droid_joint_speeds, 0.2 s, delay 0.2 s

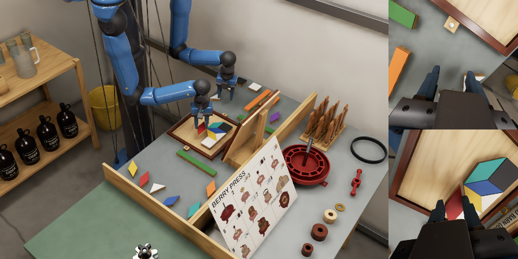R joints -30 2 111 0 -113 -104, 389 -36 72, 1 0 -100, 71 70 0, 36. L joints 1 -14 124 0 -110 -68, 341 218 61, 0 0 -100, -93 -38 0, 53. Torso joints 744. Base. Camera 1226 -1112 1349, -46 56 -69, 77 64 0

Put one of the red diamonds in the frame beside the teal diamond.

[-0.37, 0.16, -0.25, 0.01, 0.08, 0.34, 0.71, 0.91, -0.07, 0.03, -0.01, 0.05, -0.62, 0.44, 0.000, 0.000, 0.000, 0.00]
